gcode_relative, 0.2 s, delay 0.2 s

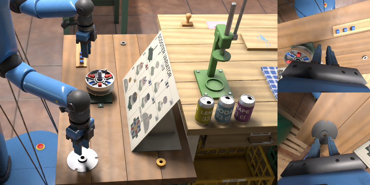R 327 -427 72, 0 0 -100, 65 76 0, 28. L 354 68 122, 0 0 -100, 40 92 0, 19. Base. Camera 357 -1367 1169, 12 74 -66, 99 -12 6

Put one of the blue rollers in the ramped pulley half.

T2 G91 G1 X-7.2 Y21.1 Z-11.3 A0.0 B0.1 C5.6 S18.8
